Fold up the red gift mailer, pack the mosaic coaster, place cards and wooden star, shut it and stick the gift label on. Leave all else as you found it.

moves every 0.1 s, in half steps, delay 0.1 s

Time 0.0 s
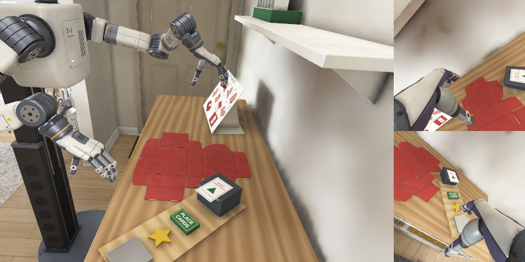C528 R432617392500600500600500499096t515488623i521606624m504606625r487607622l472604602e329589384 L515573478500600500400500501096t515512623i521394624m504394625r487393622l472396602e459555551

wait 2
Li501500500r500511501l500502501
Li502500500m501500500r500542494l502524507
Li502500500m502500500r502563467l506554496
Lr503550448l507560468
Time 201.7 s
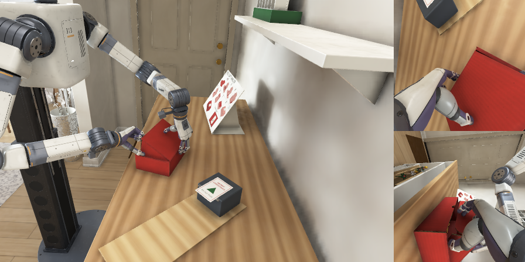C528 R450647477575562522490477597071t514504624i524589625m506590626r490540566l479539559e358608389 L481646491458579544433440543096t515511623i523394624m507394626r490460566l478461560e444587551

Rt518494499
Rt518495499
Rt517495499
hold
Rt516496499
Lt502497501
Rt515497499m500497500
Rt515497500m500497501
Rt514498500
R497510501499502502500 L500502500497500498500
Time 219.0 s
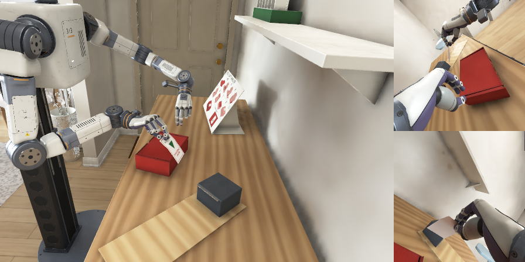C528 R475622459569562463561423484000t515541623i522551625m505552624r490543556l478542550e369620420 L486636521500599483503517598010t515465624i523441626m506441625r490460566l479461560e427574600

R485508596501502506500
R485508596501500506500e527498563
R486508597503498507500e554498542
R485508596503498507500e573498531
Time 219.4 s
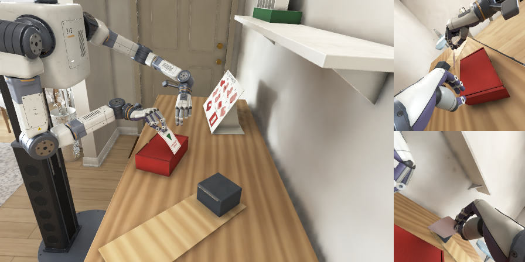C528 R471624477566565462563425481000t515541623i522551625m505552624r490543556l478542550e370621436 L486636521500599483503517598010t515465624i523441626m506441625r490460566l479461560e427574600

R488506577e563496529
R493502542t500512495i499492497m500495498e536496518
hold
hold
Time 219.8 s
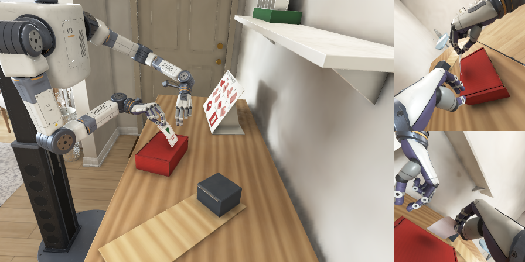C528 R469625492565567463565427481000t515541623i522551625m506552624r490543556l478542550e382620441 L486636521500599483503517598010t515465624i523441626m506441625r490460566l479461560e427574600

hold
hold
hold
R504512501500506500500e510500507 L496504481502502501500
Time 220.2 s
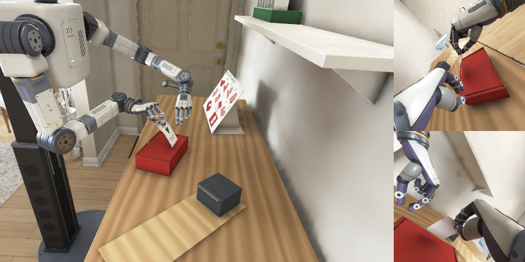C528 R468625492565567464566427481000t515540623i523551625m506552624r490543556l478542550e382620441 L486636521500599483503517598010t515465624i523441626m506441625r490460566l479461560e427574600

R507520500500512500500e520498514 L491508460504502501500
R504528501e522498510 L489510446506504499500
R497530501e517498497 L490510447506504499500
R486536503e514498490 L489510446506504499500
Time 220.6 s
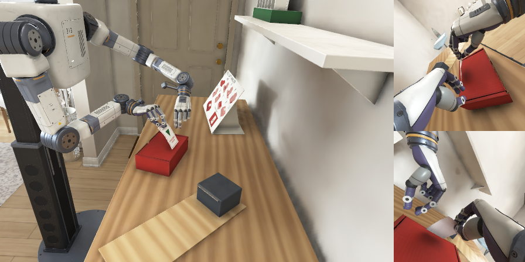C528 R469628492563567460564427478000t515540623i523551625m506552624r490543556l478542550e384620442 L485637515499599485504515599010t515466624i523441626m506441625r490460566l479461560e430575597

R477538506e517498490 L489512446507504500500
R473542508e518500491 L489512446506504499500
R473546508e519500494 L490512447506504499500
R480544508e522498496 L490510447506504499500
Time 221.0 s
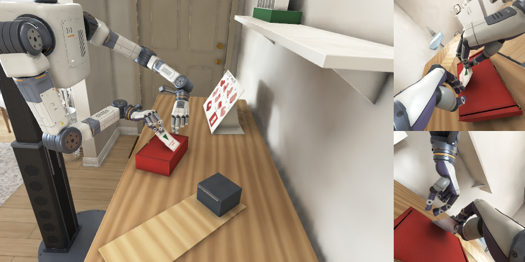C528 R465636493563567460564427478000t515540623i523551625m506552624r490543556l478542550e387620440 L483640504499599489507511599010t515466624i523441626m506441625r490460566l479461560e434576591

R484542506e524496497 L490510447507504500500
R491534503e520496499 L487512448506504499500
R493528500e514498500 L490514452506504499500
R497516501e509498501 L493522468
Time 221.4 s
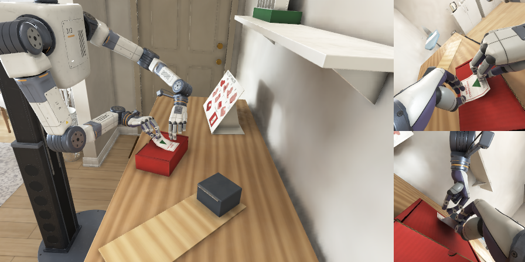C528 R462644494563567460564427478000t515540623i523551625m506552624r490543556l478542550e392619439 L481642494499600493510507599010t515466624i523441626m506441625r490460566l479461560e439577584

L497532486
L498536499
L501528503
L500516500
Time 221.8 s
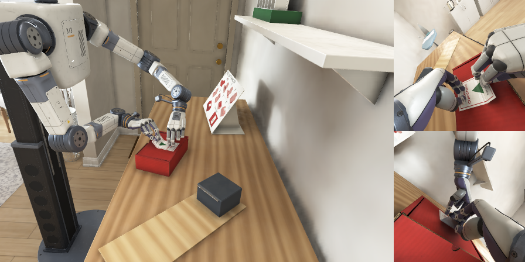C528 R462646494563567460564427478000t515540623i523551625m506552624r490543556l478542550e393619439 L480647490499600495511505599010t515466624i523441626m506441625r490460566l479461560e440580580

L497510501
L496498499
L491488503e501488513
R500500500 L469486510t500501501e494486527
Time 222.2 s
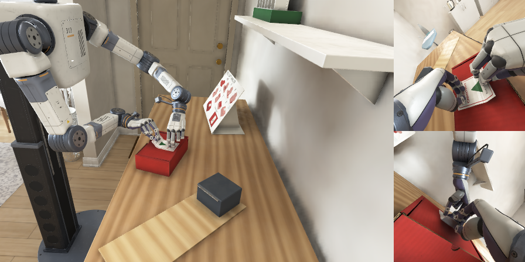C528 R462646494563567460564427478000t515540623i523551625m506552624r490543556l478542550e393619439 L480648490500600495511505599010t515465624i523441626m506441625r490460566l479461560e439580580

L450492517
L454512514
L475524507t500499500
L494520501
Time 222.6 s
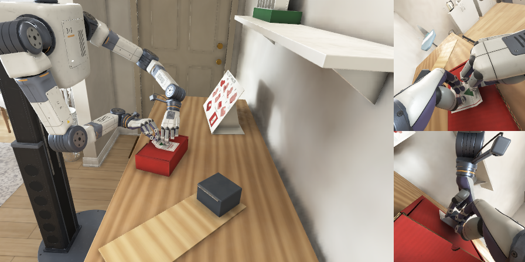C528 R462646494563567460564427478000t515540623i523551625m506552624r490543556l478542550e393619439 L473647492500600495511505599011t515466625i523441626m506441625r490460566l479461560e437579585

hold
hold
Rt501512496
hold
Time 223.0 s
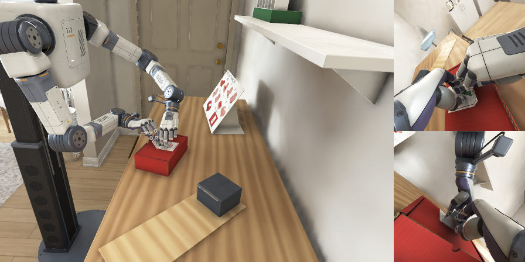C528 R462646494562567460564427478000t515540623i523551625m506552624r490543556l478542550e393619439 L472648493500600495511505599010t515466625i523441626m506441625r490460566l479461560e437579585

Rt501506498i499496498m500497498 L500512500
Rt500500499i500499500m500499500
Rt500498500i500502500m500502500
Rt500496500i500505500m500505500
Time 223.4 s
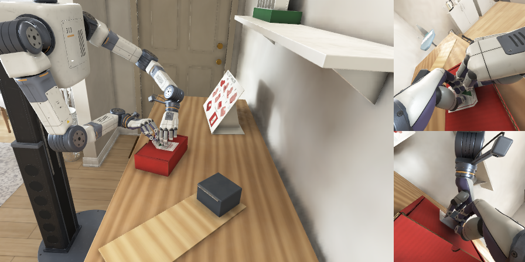C528 R462646494563567460564427478000t515539623i523551625m506552625r490543556l478542550e393619439 L472648493500600495511505599010t515466625i523441626m506441625r490460566l479461560e437579585

Rt500490500i500514500m500512500r500499502l500499501
Rt500486501i501514501m500512501r500497503l500499503 Lt500500499
Rt501487500m500509501r500498506l501498506
Rt501490500r500499504
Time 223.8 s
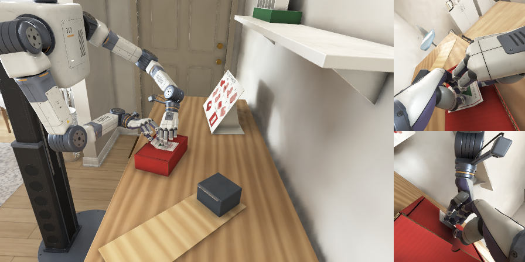C528 R462646494563567460564427478022t514527624i523564625m506564625r490541558l478541552e393619439 L472648493500600495511505599010t515466624i523441626m506441625r490460566l479461560e437579585

Rl500500502
Rr500500502l500500502
Lt500499500i500502499m500501499
Rt501495501r500500502 Lt500494499i500504499m500504499r500500498l500500498
Rr500500502l500500502 Lt501490497i499505498m500505498r500500497
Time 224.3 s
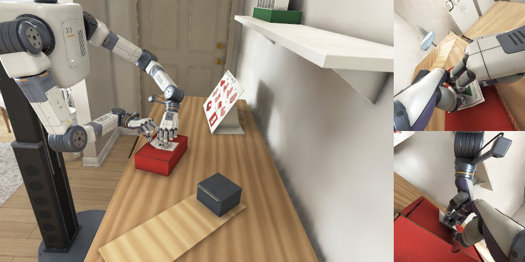C528 R462645494563567460564427478027t515524623i524566626m506566625r490540563l478539557e393619439 L472648493500600495511505599010t515466623i523441626m506441625r490460566l479461560e437579585

Rr500500502e507500500 Lt501488497i499505498m500505498r500500497l501500497
R496502502r500500502e513498499 Lt500502502i501496501m500496501r500500502l500500502
R493500503t501496502l501500501e516498499 Lt499508503i501494502r500500502l500500502
R488502504e509498501 Lt498511504i501493502
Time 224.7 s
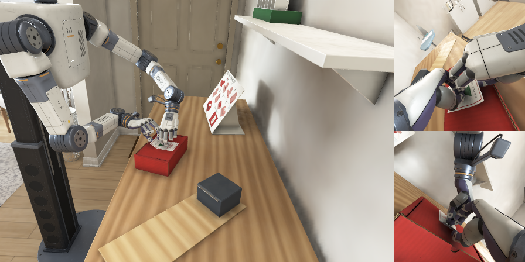C528 R462645494563567460564427478027t515524624i524566626m506566625r490540565l478539559e394619439 L472649493500600495511505599000t516458622i523446624m506445623r490460564l479461557e436580585

R481502506e499500504 Lt498512503i501495501r500500501
R474502509 Lt498512503m501498501
R470502511 Lt498512502i500501500
R469500510 Lt495511502m501500500
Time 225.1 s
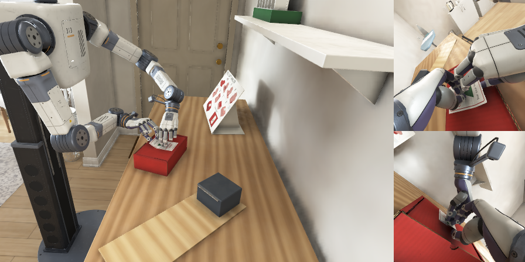C528 R459645495563567460564427478025t518526625i524566626m506566625r490540566l479539560e395618439 L472648492499600495511505599008t518462624i524439626m506440625r490460566l478461559e436580585

R466500511t497493500 Lt493511502m499500500
R469500510t498495500 Lt492511502m499500500
R468500512t498496500 Lt492511502
R468494512 Lt491511502
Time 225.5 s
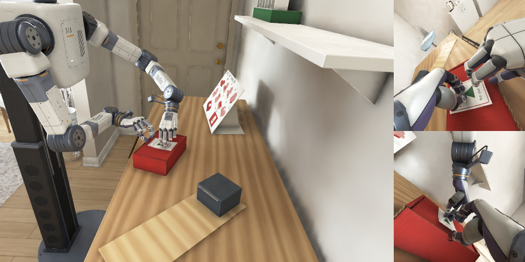C528 R452645496563567460564427478028t515523625i524566626m506566625r490540566l479539560e391619440 L471648492499600495511505599009t518464624i524440626m506440625r490460566l478461559e436580585

R468490512t499498500
R471482492t500505500 L504508505t491510501
R474478460500502500500t501506500e461510461 L504500505
R475478434e438512438 L501494506t493510501
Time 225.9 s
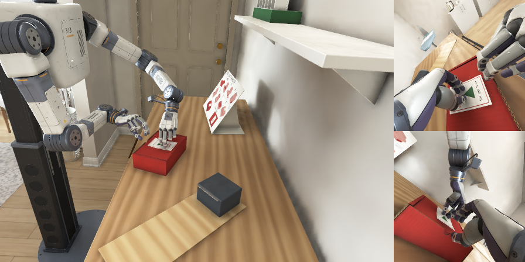C528 R445643498563567460564427478030t514521625i524566626m506566625r490540566l479539560e387620441 L471648492499600495511505599010t515466625i524441626m506440625r490460566l478461559e437580585

R474476421e424508431 L494488505
R472474420e419500430 L484486506t500501500
R473476419e424494431 L477486506t505493499
R477478416e442490426 L472490510t506492499
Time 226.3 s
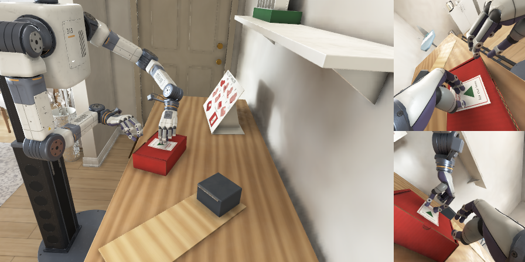C528 R441638484562568460565427477025t515526625i524566626m506566625r490540566l479539560e375621428 L470646493499600495511505599019t509475625i524441626m506440625r490460566l478461559e436579587

R482480417e448486428 L469494510t505493499
R488484433e454486444 L473498508
R492492465e469490474 L485500504
L493500503
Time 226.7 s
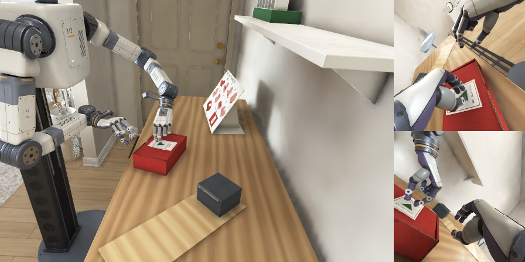C528 R437634469562568460565427477025t515526625i524566626m506566625r490540566l479539560e364619415 L465645495500600495511505599011t515466624i524441626m506440625r490460566l478461559e434578591

hold
hold
R492498483t500495500i500506500m500505500e479494485 L489504505
R482494463500498500500t500483500i500517500m500517500e457486471 L477508509500502500500
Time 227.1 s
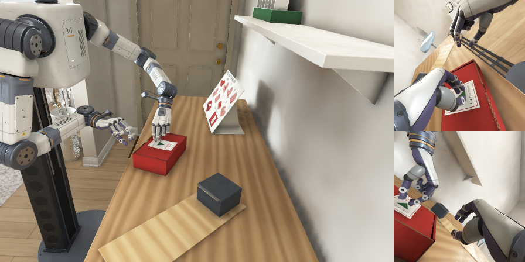C528 R437634468562567460564427477025t515526625i524566626m506566625r490540566l479539560e362618414 L464645495499600495511505599011t515466624i524441626m506440625r490460566l478461559e433578591

R475490451t500479500i500522500m500522500 L469510513500504500500
R475490451 L470510511500506500500
R477490453t500492499 L483516508
R477492453500498500500 L493522503
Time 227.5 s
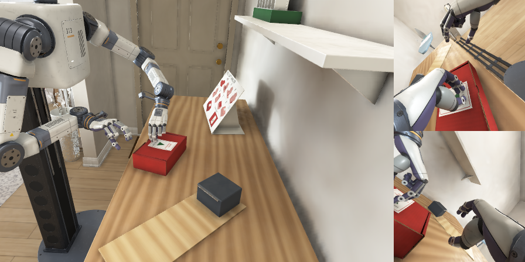C528 R433632460563567461565427478066t515507625i524588626m506587626r490540566l479539560e355615407 L459646497499600495513505599011t515466624i524441626m506440625r490460566l478461559e431578594

R478492454 L500518500
R478492454
R484494470
R495498487
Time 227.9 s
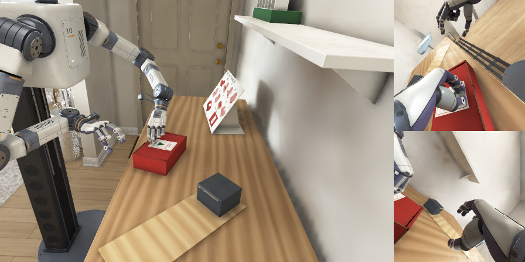C528 R429630451563567461565427479070t515504624i524589626m506589625r490540566l479539560e352610397 L458649497499600495514505599011t515466624i524441626m506440625r490460566l478461559e430579593

hold
hold
hold
L501478506t500514501i500487500m500488500
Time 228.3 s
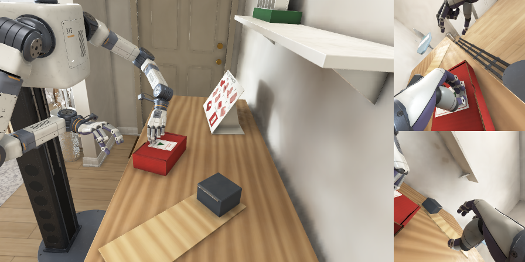C528 R428630449563567461565427479070t515504624i524589626m506589625r490540566l479539560e351610395 L458649497499600495514505599010t515466624i524441626m506440625r490460566l478461559e430579593

L508452517500498500500t500530500i500477500m500476500
L524444550496492499500t500531499i499476500m500477500
L537460581494488501500t500518499i500482500m500482500e468460558
L544472603492486502500t500505500e458462561
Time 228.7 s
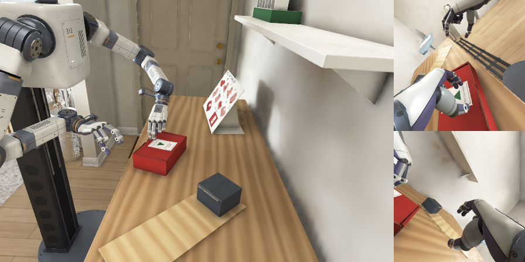C528 R428630449563567461565427478070t515504624i524589626m506589625r490540566l479539560e351610395 L460642501500600494512506599056t515491625i524420626m506420625r490460566l478461559e429575598

L550474607493484500500e454464556
L547476608493484500500e453470550
L547476605494484501500e456472543
L547476605494486501500e461474536
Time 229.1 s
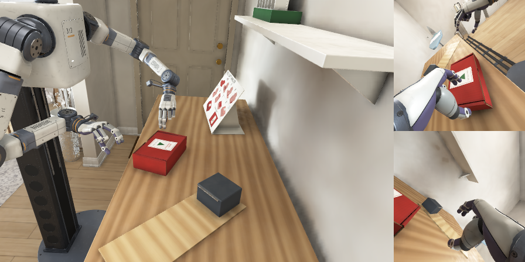C528 R428630449563567461565427479070t515504624i524589626m506589625r490540566l479539560e352609395 L468636521500599489502511599070t515496625i524411626m506411625r490460566l478461559e420568609

L548476606493486500500e465476529
L548478606493486500500e470478526
L545478601493486500500
L531484568496490499500
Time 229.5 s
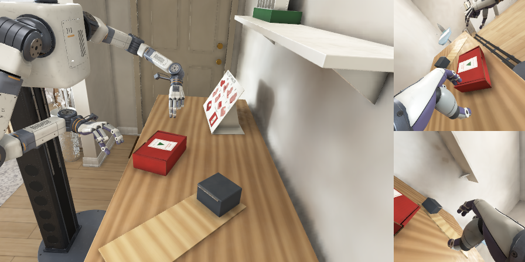C528 R428630449563567461565427479070t515504624i524589626m506589625r490540566l479539560e352610395 L477632542501599485492515598070t515496625i524411626m506411625r490460566l478461559e413564615

hold
hold
L499500497502500501500
hold
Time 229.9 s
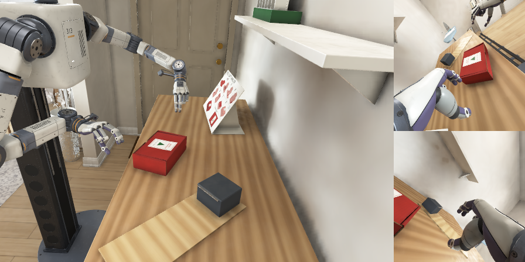C528 R428630449563567461565427479070t515504624i524589626m506589625r490540566l479539560e351610395 L481630550502598482488518598070t515496625i524411626m506411625r490460566l478461559e411562616

hold
L499510456503508499500t500489500i500510500m500512500
L498520411506516499500
L496526378507520500500t500490500i500509500m500512500
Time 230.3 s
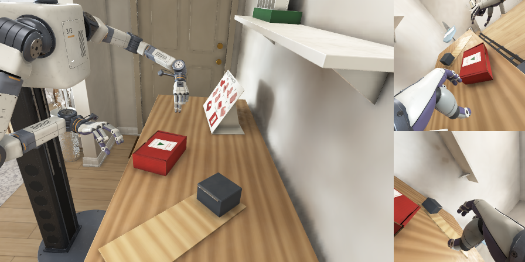C528 R428630449563567461565427479070t515504624i524589626m506589625r490540566l479539560e352610395 L481630548502599483489517598065t515494625i524413626m506414626r490460566l478461559e412563616

L496526378507520500500t500490500i500511500e565528445
L495524380506520499500t500491500i500506500m500505500e566524439
L496524383506520499500t500497500i500506500m500505500
L496524383506520499500i500503499m500501499
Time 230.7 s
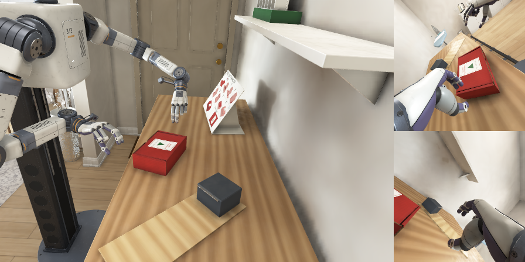C528 R428630449563567461565427479070t515504624i524589626m506589625r490540566l479539560e351610395 L480635525500599488503512599038t515480625i524427626m506426626r490460566l478461559e425569605

L495526380508520498500t500494499i499506499m500504499r500499499
L497524381508520498500t500499500i500501500m501500500r500499500
L495526387507520500500t500493499i500503500m500504500r500500499e555518409
L496534415503516499500t499501500i500498500m500500501r500500501
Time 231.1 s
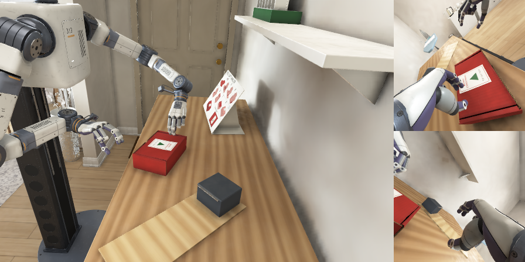C528 R428630449563567461565427479070t515504624i524589626m506589625r490540566l479539560e351610395 L480640502499600493517507598030t516476624i523431625m506430625r490460566l478461559e437575589

L497542447501510498500
L499538477501504498500m500499500
L500524493t500501500
L500514500
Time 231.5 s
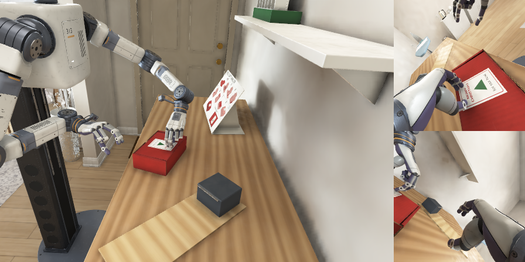C528 R428630449563567461565427478070t515504624i524589626m506589625r490540566l479539560e351610395 L479647490498600495524505597032t515476624i523430625m506430626r490460566l478461559e442579577

L500516500
hold
hold
hold
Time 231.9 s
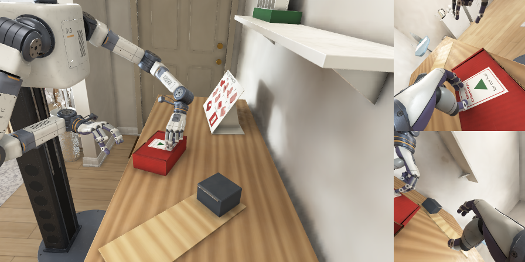C528 R427630449563567461565427479070t515504624i524589626m506589625r490540566l479539560e351610395 L480648489499600496524504597032t516477624i523430625m506430625r490460567l478461559e442579576

hold
Lt498500501
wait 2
L498492503t497514500i500488500m500487500
L498470511497498501500t497524499i500481500m500481500
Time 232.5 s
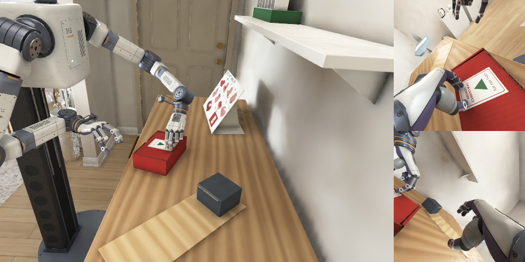C528 R428630449563567461565427479070t515504624i524589626m506589625r490540566l479539560e351610395 L480648489499600496524504597033t516477625i523429625m506429625r490460567l478461559e443579576

L503456538494492501500t499524499
L503456573494488501500t501509500e473472571
L501468598494484501500t502499500e459472584
L504474604493482500500e451474585
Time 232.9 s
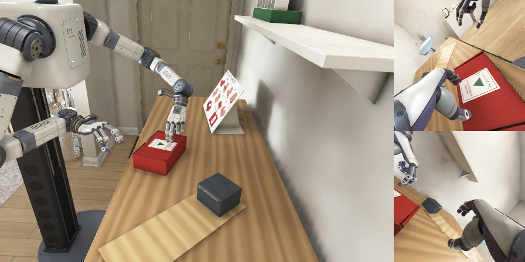C528 R428630449563567461565427478070t515504624i524589626m506589625r490540566l479539560e351610395 L480641498499600494519506598073t514499624i524411625m506411625r490460567l478461559e440576584

L504480604493482503500
L505480605494482501500t500499500
L505478603494482501500
L504478604494482501500
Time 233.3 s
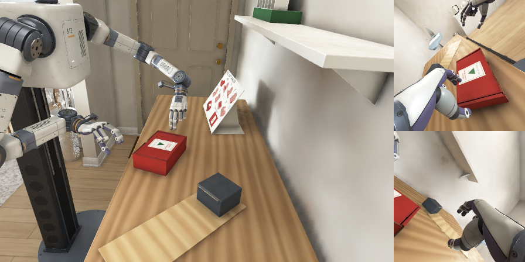C528 R428630449563567461565427479070t515504624i524589626m506589625r490540566l479539560e352610395 L480636519500599489507511599070t515496624i524411625m506411625r490460567l478461559e430571600

L502478606494482501500
L504480607494482501500e445470552
L505480605494482501500e447468546
L506480597494484501500e452472538
